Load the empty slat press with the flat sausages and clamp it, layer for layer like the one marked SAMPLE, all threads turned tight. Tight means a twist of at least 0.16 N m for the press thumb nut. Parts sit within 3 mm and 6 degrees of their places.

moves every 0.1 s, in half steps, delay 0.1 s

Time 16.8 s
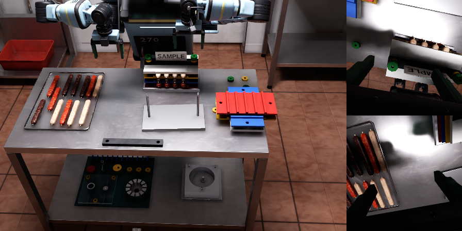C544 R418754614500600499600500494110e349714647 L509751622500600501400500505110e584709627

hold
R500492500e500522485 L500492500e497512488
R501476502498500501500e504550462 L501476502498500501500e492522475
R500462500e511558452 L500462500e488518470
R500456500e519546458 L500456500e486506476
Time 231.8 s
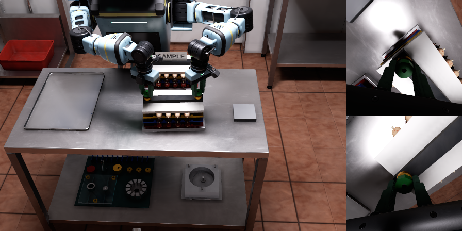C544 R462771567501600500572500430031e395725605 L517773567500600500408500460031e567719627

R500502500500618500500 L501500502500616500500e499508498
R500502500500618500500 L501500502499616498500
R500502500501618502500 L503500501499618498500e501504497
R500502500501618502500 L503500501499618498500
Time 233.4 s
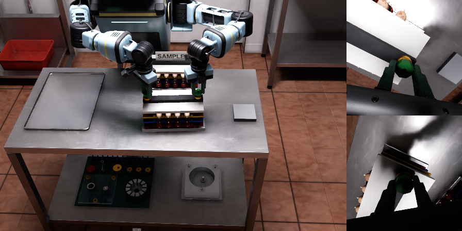C544 R462772567500600500457500590031e395719606 L517773568500600500600500507031e567723626

R500502500500610500510 L502500499499610498510e499504498
R500502500500570500508 L502500499499570498508
R502500499500526500500
hold
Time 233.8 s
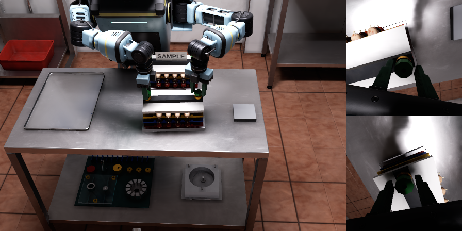C544 R462772567501600500519500598039e395718607 L518773567500600500585500447041e567724626

hold
hold
hold
hold
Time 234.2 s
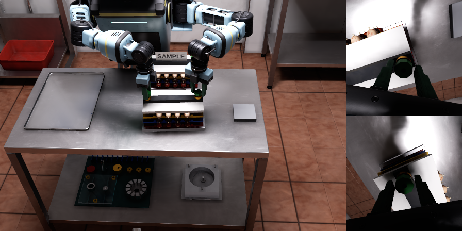C544 R462772567500600500520500598039e396718607 L518773568500600500585500447039e567724626

hold
R500500500500452500500 L500500500501454502500
R500500500500402500500 L500500500501406502500e501494502
R500500500500384500500 L500502500500384500500
R500500500500382500500 L500500500500382500500
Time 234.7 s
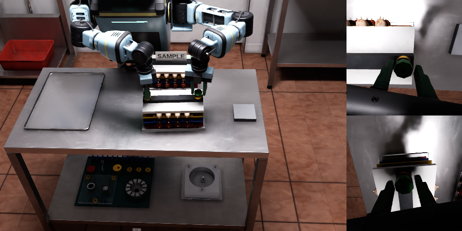C544 R462772567500600500464500593039e395719606 L518773567500600500600500500039e567723626

R498502501500382500500 L500502500500384500500e501492502
R500500500500382500500 L500500500500384500500
R501498502500382500500 L498498501500384500500
R500498500500382500500 L500500500501386502500
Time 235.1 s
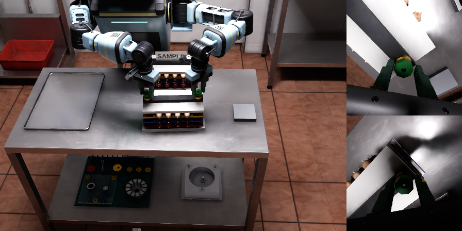C544 R462772567500600500405500532039e395721606 L517773568500600500565500576039e567723626

R500500500500382500500 L500500500501384502500e501492502
R500502500502382499500 L500500500503382501500
R500500500502382499500 L500498500502384499500
R502500499500382500500 L500502500500384500500e500496500
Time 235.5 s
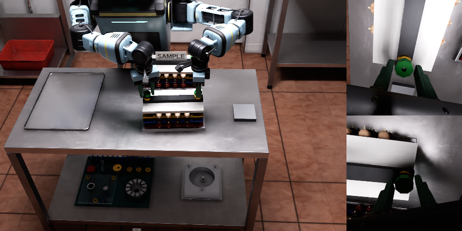C544 R462772567500600500415500448039e395722606 L518773568500600500485500599039e567722626

R502500499499382498500 L500502500500384500500
R500500500500384500500 L500500500501384502500e498494501
R498500501500382500500 L500500500501382502500
R500500500500382500500 L500500500500384500500e498492501
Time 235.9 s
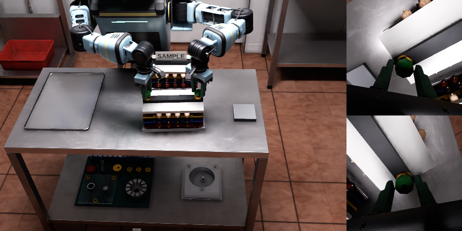C544 R462772567500600500485500401039e395723606 L517773568500600500415500553039e567721627

R500502500502382499500 L500500500502384499500
R500500500502382499500 L500498500500384500500
R500500500499382498500 L500500500500384500500e499490503
R500500500499382498500 L500500500501384502500
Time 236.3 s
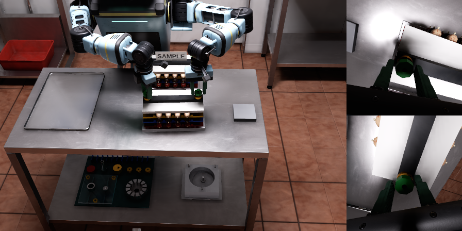C544 R462772567500600500567500425039e395724605 L518773568500600500405500470039e567719627

R500500500500382500500 L499498498501384502500
R500500500500382500500 L500500500500382500500
R502500499500382500500 L500502500500382500500e498492501
R500500500500382500500 L500500500500384500500
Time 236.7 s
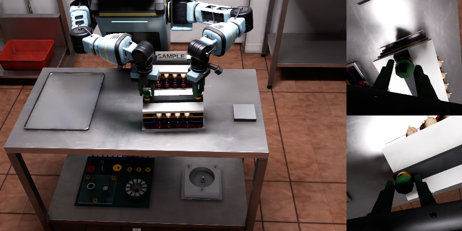C544 R462772567501600500600499503039e395725605 L518773567500600500462500407039e567718627

R500500500500382500500 L500498500500386500500
R500500500500388500500 L500498500500390500500e499488503
R500500500500420500500 L500502500500420500500
R500500500500454500488 L500500500500454500488
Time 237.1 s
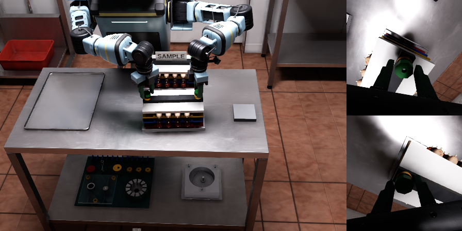C544 R462772567500600500570500571039e395726605 L518773567500600500535500406039e566716627

R500502500500480500500 L500502500500480500500
R500500500500494500500 L500500500
hold
L500500500500500500500
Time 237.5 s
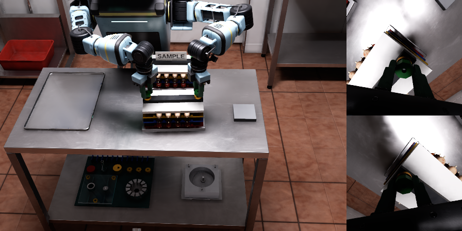C544 R462772567500600500563500578031e395726605 L518773568500600500543500410031e566716627

R500500500500500500495 L500500500500500500495
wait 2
R500500500500550500500 L500500500500548500500
R500500500500600500500 L500500500500598500500
R500500500500620500500 L500500500500618500500e503508501
R500500500500618500500 L500500500500616500500
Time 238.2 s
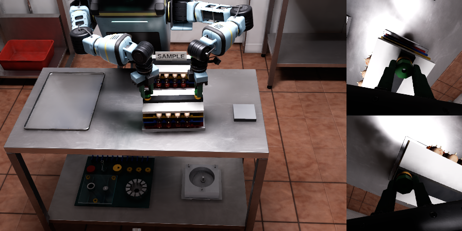C544 R462772567500600500591500541031e395726605 L518773568500600500499500400031e567718627

R500500500500618500500 L500500500500618500500e500502500
R500500500500620500500 L500500500500618500500
R500500500501622502500 L500500500500618500500
R500500500501620502500 L501500502500618500500e500504500
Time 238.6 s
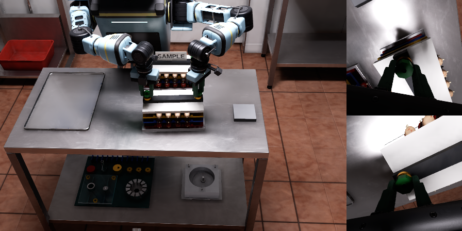C544 R462772567501600500589499455031e395725605 L517773567500600500423500437031e567719626

R500500500500620500500 L501500502500620500500
R500500500500620500500 L501500502500620500500
R500500500501620502500 L501500502500618500500e504506500
R500500500501620502500 L501500502500618500500
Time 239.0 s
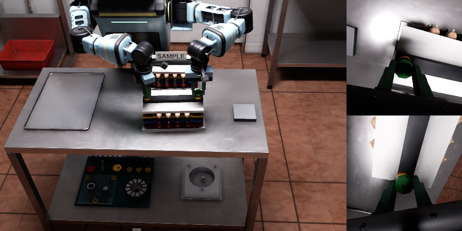C544 R462772567501600500521500402031e395724605 L517773567500600500402500520031e567720626

R500500500500622500500 L503500501498620501500e503504501
R500500500500622500500 L503500501498620501500
R500500500501620502500 L503500501499616498500e503502501
R500500500501620502500e503490501 L503500501499618498500
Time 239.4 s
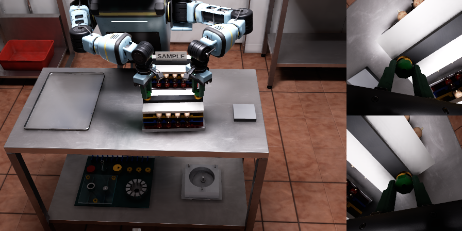C544 R462772567501600500437500423031e395724606 L517773567499600500453499588031e567721626

R500500500500620500500 L503500501499618498500
R500500500500620500500 L504500500497618499500e503500503
R500500500501620502500 L504500500497618499500
R500500500501620502500 L504500498497620499500
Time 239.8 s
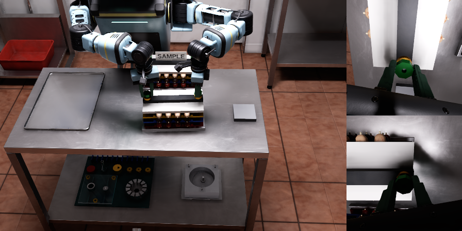C544 R462772567501600500400501500031e395721606 L517773568500600501538500593031e567722626

R500500500501620502500 L504500498497618499500
R500500500501622502500 L504500498498618501500e503502503
R500500500501620502500 L504500498498618501500
R500500500501620502500 L502500499497618499500
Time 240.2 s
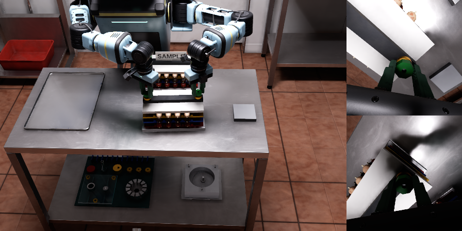C544 R462772567501600500438501578031e395720606 L517773568500600501595500530031e567723626

R500500500501620502500 L502500499498618501500e503502503
R500500500501612502510 L502500499498610501510
R500500500500570500508 L501500497500570500508
R500500500500526500500 L501500497500526500500
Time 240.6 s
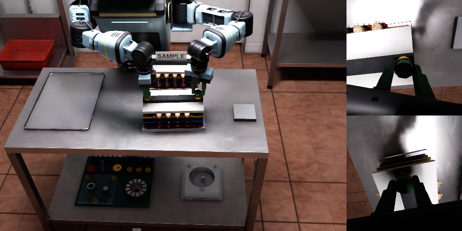C544 R462772567500600500515500599038e395719606 L518773568500600500587500451041e567724626

hold
hold
hold
hold
R500500500500460500500 L500500500500450500500
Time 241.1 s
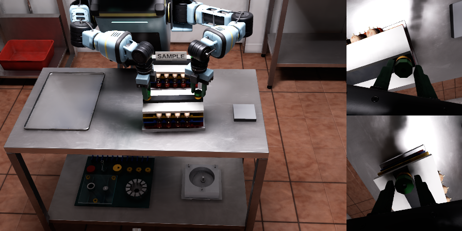C544 R462772567500600500520500598039e395719606 L518773567500600500585500447039e567724626

R500500500500420500500 L500500500500402500500e501496502
R500500500502404499500 L500500500500384500500
R500500500500404500500 L498500501500384500500e502490504
R500502500500404500500 L498502501501382502500
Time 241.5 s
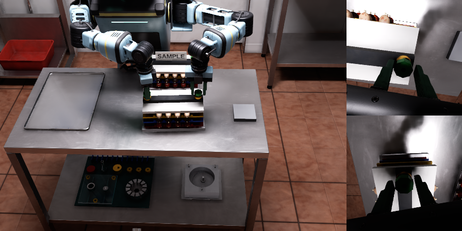C544 R462772567501600500465500594039e395720606 L518773567500600500599500512039e567723626

R500500500500404500500 L500498500500382500500
R500500500500404500500 L502500499502382499500e500498500
R500500500500404500500 L500500500500382500500
R500500500500404500500 L500500500500380500500e501492502
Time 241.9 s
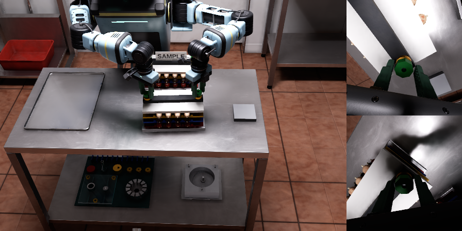C544 R462772567500600500412500548039e395721606 L518774567500600500554500584039e567723626

R500500500500404500500 L500500500501380502500
R500500500500404500500 L500500500501382502500
R500500500500404500500 L500500500500382500500e500492500
R500500500500404500500 L500500500500382500500
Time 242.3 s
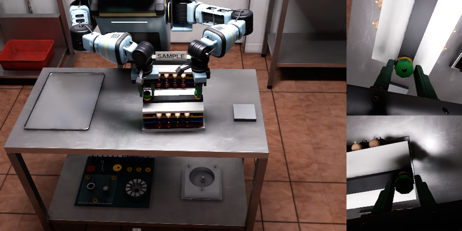C544 R462772567500600500402500478039e395722606 L518774567500600500469500595039e567721626

R500500500500402500500 L498500501501382502500
R500500500502404499500 L501502502503382501500e500496500
R500500500502404499500 L502500499500382500500
R500500500499404498500 L499498498500382500500e496492502
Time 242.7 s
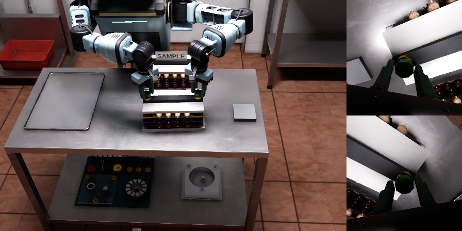C544 R462772567500600500441500419039e395723606 L518773568500600500407500537039e567720627

R500502500499404498500 L498500501501384502500
R500498500500404500500 L500498500500382500500e498490501
R500498500500404500500 L500498500500382500500
R500500500500404500500 L500502500501382502500
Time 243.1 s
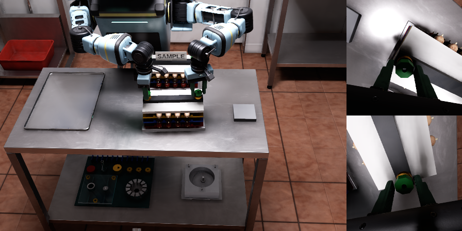C544 R462772567500600500509500400039e395724605 L517773567500600500412500452039e567719627

R500502500500410500500 L500504500501388502500e502496504
R502500499500434500500 L500500500500418500500
R500500500500462500488 L500498500500454500488
R500498500500484500500 L500498500500480500500
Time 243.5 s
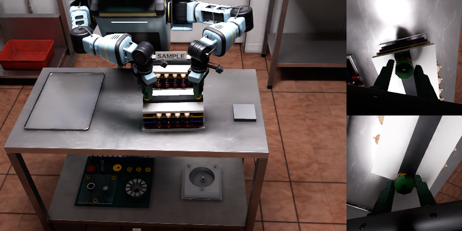C544 R462772567500600500561500421036e395725605 L517774568500600500464500407039e567718627

hold
hold
R500500500500500500495
L500500500500500500495
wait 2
R500500500500542500500 L500500500500550500500
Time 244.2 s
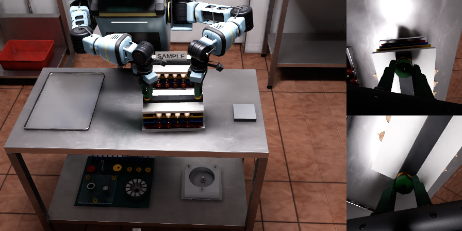C544 R462772567500600500564500423031e395725605 L517773567500600500469500405031e567718627

R500500500500586500500 L500500500500598500500e500502500
R500500500500602500500 L500500500500616500500
R500500500500602500500 L501500502499616498500
R500500500500602500500 L501500502499616498500e499504498
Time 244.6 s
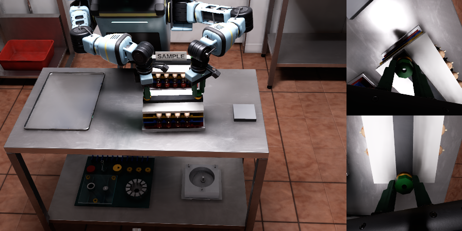C544 R462772567500600500501500400031e395724605 L517773567500600500411500455031e567720626

R500500500500604500500 L501500502500618500500
R500500500500604500500 L501500502500618500500
R500500500500602500500 L501500502499618498500e502504499
R500500500500602500500 L503500501499618498500
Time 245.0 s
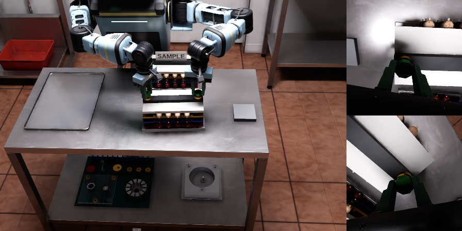C544 R462772567501600500439500421031e395724606 L517774567500600500404500529031e567721626

R500500500500604500500 L503500501500616500500
R500500500501604502500 L503500501497616499500e503502501
R501500502501602502500e499490503 L503500501497618499500
R501500502500602500500 L503500501499618498500
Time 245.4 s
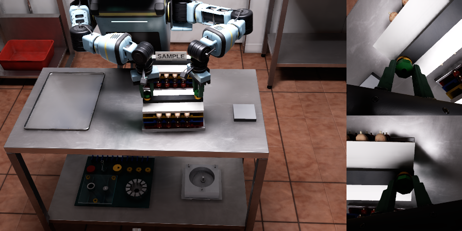C544 R462772567501600500400501495031e395722606 L517774567500600500471500596031e567722626

R501500502501604502500 L503500501499618498500e503502503
R501500502501604502500 L503500501498618501500
R501500502500604500500 L502500499497618499500
R501500502501604502500 L502500499497618499500e499502498
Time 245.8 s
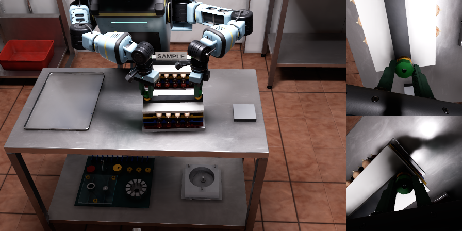C544 R462772567501600500425501566031e395720606 L517774568500600501555500583031e567723626

R501500502501602502500 L502500499498616501500
R501500502500602500500 L502500499498618501500
R501500502500598500500 L502500499498612501500e503502503
R500500500501564502500 L502500499498570501500
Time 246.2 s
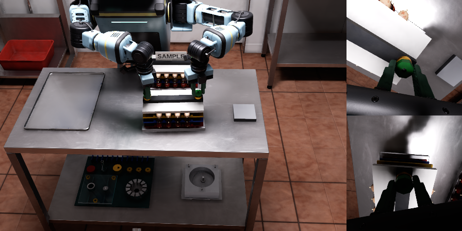C544 R462772567501600500488500599033e395719606 L517774567499600500599501515033e567723626

L501500502499528498500
R500500500500506500500
R500500500500502500492 L501500502500502500492
R500500500500502500517 L501500502500502500517
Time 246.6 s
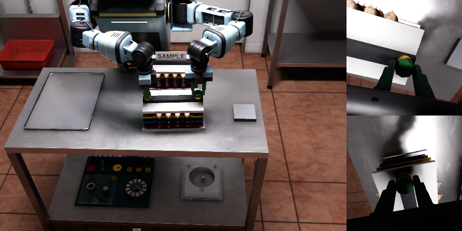C544 R462772567500600500498500600033e395719606 L517774567500600500600500504033e567723626

R500498500
R500492500 L501494502
R498466501 L501470502
R490438508 L503446507
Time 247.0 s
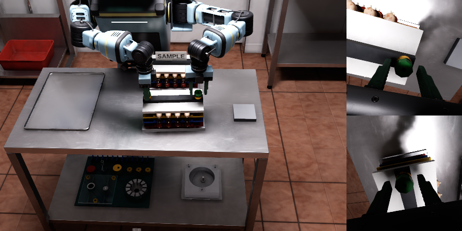C544 R462769567500600500499500600050e395717607 L518771568500600500600500503050e567723626

R464424528 L511428528
R437428552 L522426554
R416442564 L528434575
R410456571 L532452584e538490560
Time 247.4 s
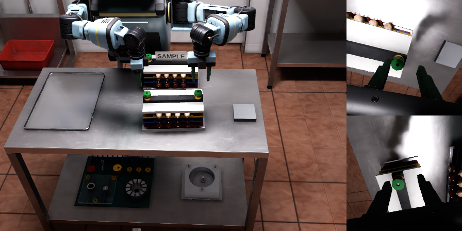C544 R450754577500600499499501600050e379708608 L522756578500600499600500503050e572719633

R425470561 L529468570502500499500
R445478544 L521478552
R470492523 L511490526
R490498506
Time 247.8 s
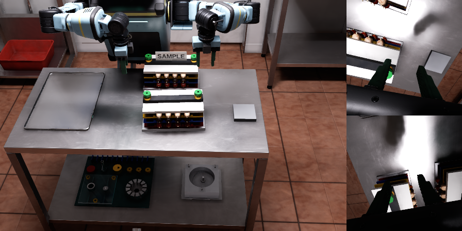C544 R438750586500600499499501600050e365704610 L526751589500600500600500503050e577719642

L502500499
hold
L500500500
hold
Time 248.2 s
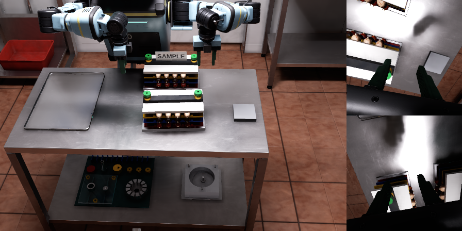C544 R438750586500600500499500600050e365704610 L526751589500600500600500503050e577719642

R500500500
hold
hold
hold
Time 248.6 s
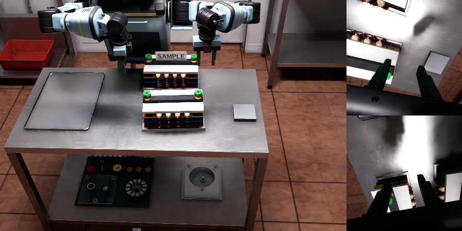C544 R438750586500600500499500600050e365704610 L526751589500600500600500503050e577719642

hold
hold
hold
hold
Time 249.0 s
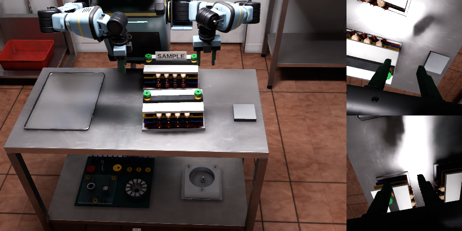C544 R438750586500600500499500600050e365704610 L526751589500600500600500503050e577719642

done
